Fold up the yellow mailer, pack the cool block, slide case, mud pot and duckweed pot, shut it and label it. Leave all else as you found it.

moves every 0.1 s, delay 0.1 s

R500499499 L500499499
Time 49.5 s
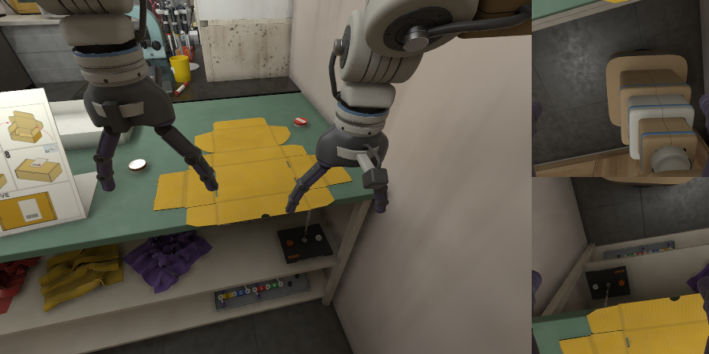C540 R530573316500600500400500499126t500426646i500574647e573493282 L463557313500600500600500501126t500575646i500426647e425483270 E500540

E510499
E534495
E567490
E599485
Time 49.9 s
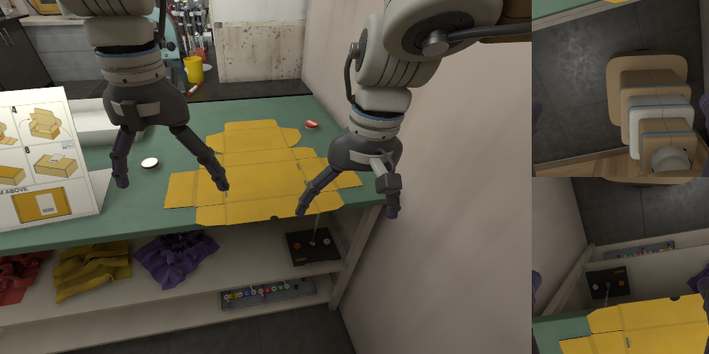C539 R540573312500600500401500511126t500426646i500574647e579493273 L473557316500600500599500489126t500575646i500426647e430483278 E506539

E622482
E628481
E618482
E592486
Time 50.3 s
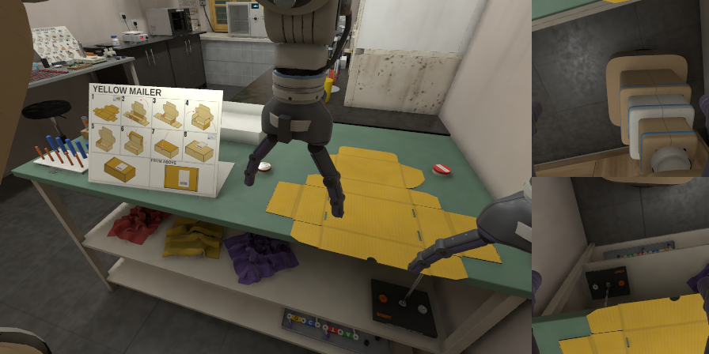C535 R574575285500600500416500554126t500426646i500574647e592495233 L517559319500600500584500446126t500575646i500426647e461485304 E533535

E556491
hold
hold
hold
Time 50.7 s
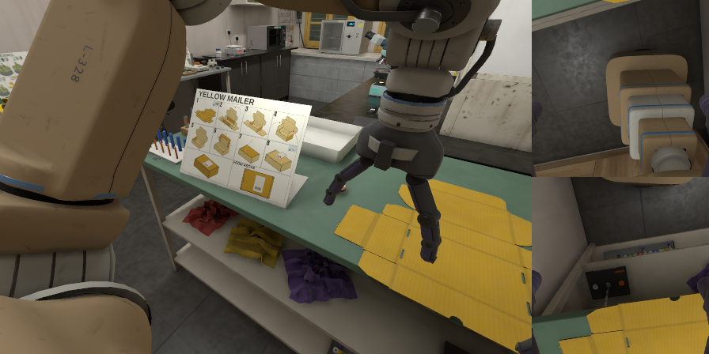C533 R587576264500600500432500574126t500426646i500574647e591496209 L540560312500600500568500427126t500575646i500426647e482486311 E548533

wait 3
E498500
E484502
E457504
E423507
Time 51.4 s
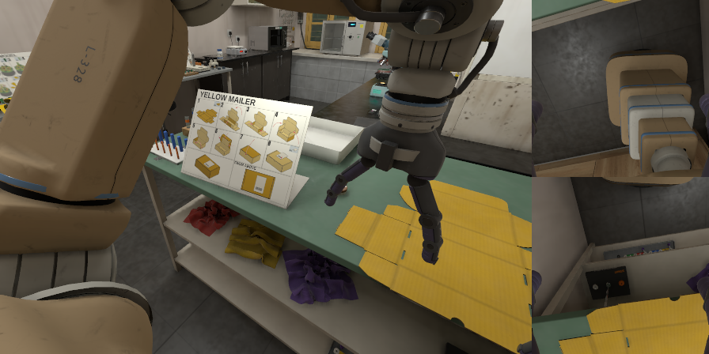C533 R587576265500600500432500573126t500426646i500574647e591496210 L539560312500600500569500427126t500575646i500426647e481486311 E547533

E393509
E371511
E362511
E366511
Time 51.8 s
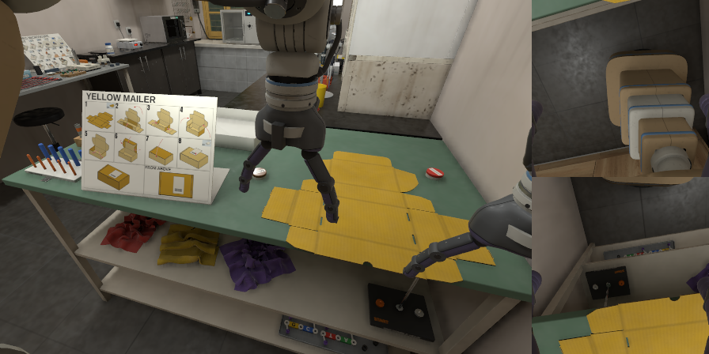C535 R564575296500600500408500540126t500426646i500574647e590495247 L501559320500600500592500460126t500575646i500426647e449485296 E524535

E383510
E410508
E446504
hold
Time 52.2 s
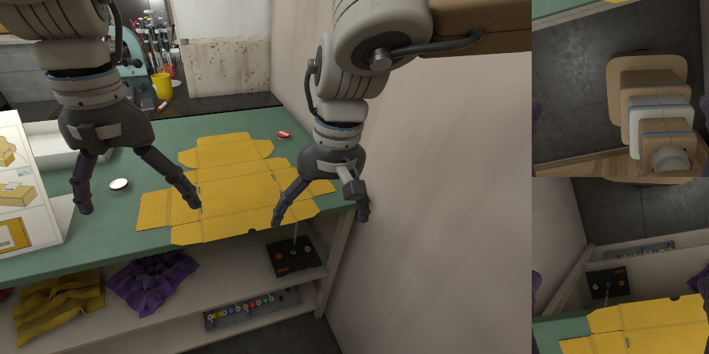C538 R516574319500600500401500484126t500426646i500574647e564494292 L450558306500600500599500516126t500575646i500426647e419484258 E491538

hold
hold
hold
hold
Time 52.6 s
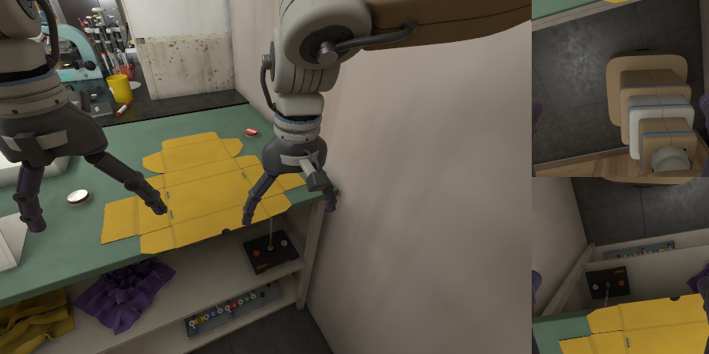C538 R511574319500600500402500479126t500426646i500574647e560494295 L446558303500600500598500521126t500575646i500426647e418484253 E488538

hold
R499484505498493506500t500505500i500494500 L497502502503484498500t500495500i500506500
R497469512495486512500t500512500i500488500 L494505505505469496500t500488500i500512500
R496463516495483514500i500489500 L492506506506463494500t500488500i500512500
R496464516497482514500t500510499i500490499 L492506506506463492500t500490500i500511500
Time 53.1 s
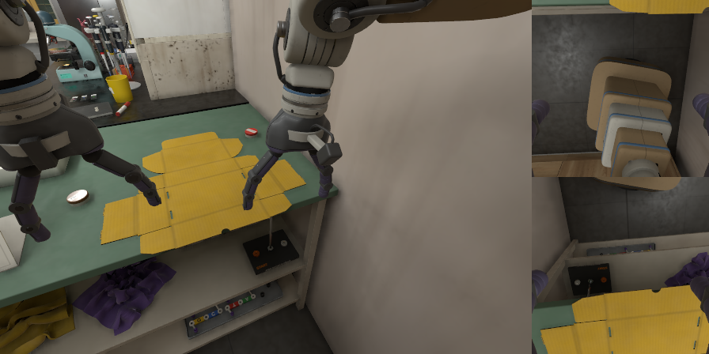C538 R510563324487599493408485463111t500436646i500563647e564491293 L444560305504600507583493555111t500564646i500437647e409487254 E488538

R495466515498481515500t500507500i500489500 L492506506505464491500t500493500i500511500
R495466516500481516500t500506500i500489500 L493506506505464490500t500495500i500511500
R496468517502480517500t500505500i500488500 L494506505505464489500t500495500i500511500
R496470516504480517500t500506500i500489500 L493505505504464488500t500494500i500511500
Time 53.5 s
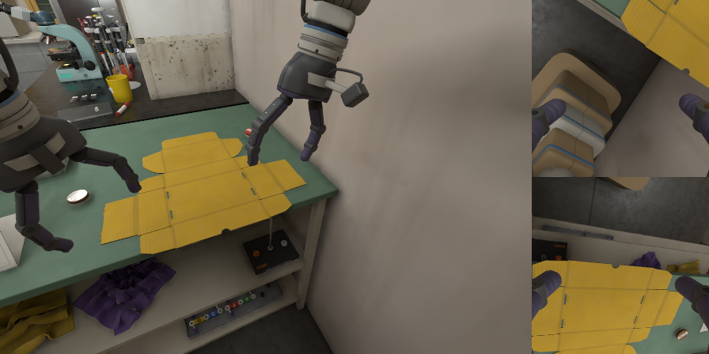C538 R507550331469594487425467442093t500443646i500553647e565490292 L441563308511598517546479586093t500557646i500448647e400492254 E488538

R496472516507479517500t500507500i500489500 L493505506504464487500t500493500i500511500e477514494
R495476516509479517500t500508500i500488500 L494506505504465486500t500492500i500511500e478514493
R496479517510480517500t500508500i500490500 L494506505503466484500t500492500i500512500
R496482516512480516500t500508500i500495500 L494505505503466483500t500492500i500512500
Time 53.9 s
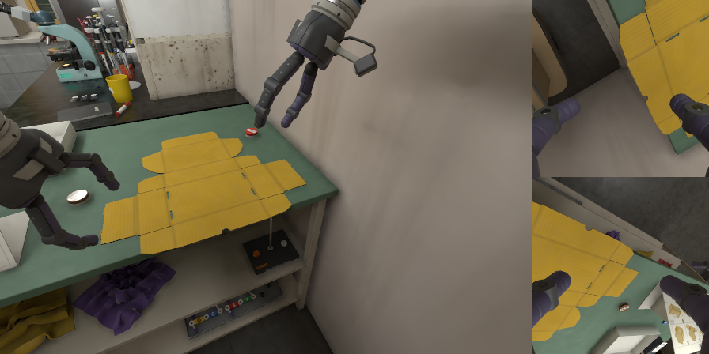C538 R504538339449584483462460417068t500453646i500538647e567492294 L438566312519593533484470594069t500547646i500462647e387500250 E488538

R495485516514480515500t500508500i500496500 L493505505503466482500t500492500i500512500
R495487515515481514500t500508500i500498500 L494505505503467481500t500492500i500511500
R495489515516481513500t500502500i500495499 L494505505502467480500t500489500i500506500
R496490515517482512500t500511498i500481495 L495505505502468480500t500488500i500505500e485516492
